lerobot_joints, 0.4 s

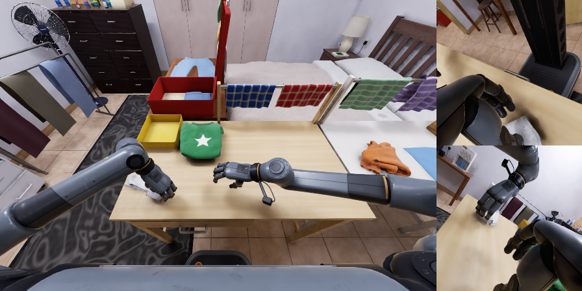R joints 41 71 -81 118 -49 8 103, 396 -25 851, 10 35 -93, 29 88 37, 49, tips 16 14 123, 27 80 125, 6 80 125, -16 80 121. L joints 8 65 -28 130 83 -85 -67, 363 233 823, 6 22 -97, 44 87 23, 37, tips 17 -20 124, 26 -73 125, 6 -74 125, -15 -74 121. Torso joints 649. Base. Head 0 50. Camera 127 0 1399, 64 0 -77, 0 -100 0
{"right_j1.pos": 40.9, "right_j2.pos": 71.4, "right_j3.pos": -81.1, "right_j4.pos": 117.7, "right_j5.pos": -49.2, "right_j6.pos": 8.1, "right_j7.pos": 103.3, "right_grip.pos": 51, "right_thumb_x.pos": 16.3, "right_thumb_y.pos": 14.2, "right_thumb_z.pos": 123.3, "right_index_x.pos": 26.6, "right_index_y.pos": 80.0, "right_index_z.pos": 124.5, "right_middle_x.pos": 5.6, "right_middle_y.pos": 80.2, "right_middle_z.pos": 124.6, "right_ring_x.pos": -15.5, "right_ring_y.pos": 79.8, "right_ring_z.pos": 121.2, "left_j1.pos": 8.1, "left_j2.pos": 65.3, "left_j3.pos": -27.8, "left_j4.pos": 129.6, "left_j5.pos": 82.6, "left_j6.pos": -84.8, "left_j7.pos": -67.3, "left_grip.pos": 38, "left_thumb_x.pos": 16.6, "left_thumb_y.pos": -20.3, "left_thumb_z.pos": 123.8, "left_index_x.pos": 25.9, "left_index_y.pos": -73.4, "left_index_z.pos": 124.9, "left_middle_x.pos": 5.6, "left_middle_y.pos": -73.8, "left_middle_z.pos": 124.7, "left_ring_x.pos": -15.0, "left_ring_y.pos": -73.9, "left_ring_z.pos": 121.2, "t1.pos": 648.7, "forward.pos": 0.0, "left.pos": 0.0, "turn_left.pos": 0.0, "pan.pos": 0.0, "tilt.pos": 50.0}

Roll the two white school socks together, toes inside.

{"right_j1.pos": 41.0, "right_j2.pos": 71.3, "right_j3.pos": -81.2, "right_j4.pos": 117.6, "right_j5.pos": -49.2, "right_j6.pos": 8.1, "right_j7.pos": 103.3, "right_grip.pos": 52, "right_thumb_x.pos": 16.4, "right_thumb_y.pos": 14.8, "right_thumb_z.pos": 123.3, "right_index_x.pos": 26.4, "right_index_y.pos": 79.8, "right_index_z.pos": 124.5, "right_middle_x.pos": 5.6, "right_middle_y.pos": 79.9, "right_middle_z.pos": 124.5, "right_ring_x.pos": -15.4, "right_ring_y.pos": 79.4, "right_ring_z.pos": 121.3, "left_j1.pos": 9.6, "left_j2.pos": 63.7, "left_j3.pos": -34.7, "left_j4.pos": 130.3, "left_j5.pos": 73.1, "left_j6.pos": -84.7, "left_j7.pos": -66.4, "left_grip.pos": 31, "left_thumb_x.pos": 17.1, "left_thumb_y.pos": -25.6, "left_thumb_z.pos": 123.3, "left_index_x.pos": 25.9, "left_index_y.pos": -69.4, "left_index_z.pos": 124.3, "left_middle_x.pos": 5.6, "left_middle_y.pos": -71.4, "left_middle_z.pos": 124.7, "left_ring_x.pos": -14.4, "left_ring_y.pos": -68.9, "left_ring_z.pos": 121.2, "t1.pos": 648.8, "forward.pos": 0.0, "left.pos": 0.1, "turn_left.pos": 0.0, "pan.pos": 0.0, "tilt.pos": 50.0}
